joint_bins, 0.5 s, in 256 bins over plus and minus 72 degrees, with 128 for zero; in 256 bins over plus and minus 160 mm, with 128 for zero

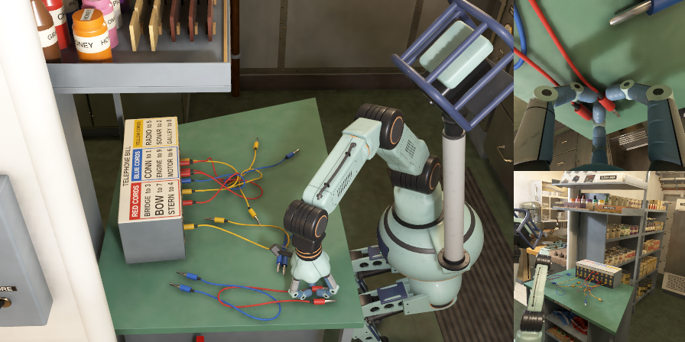R joints -53 26 69 -5 82 -156, 340 435 0, -14 0 -99, -86 -49 12, 15, tips 0 -12 132, 15 9 133, -15 9 133. Torso joints 47. Base. Camera 521 1277 1112, -4 -76 -65, -100 3 2

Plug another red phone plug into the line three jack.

128 128 128 128 128 128 0 128 138 122 115 120 117 141 121 119 128 128 128 128
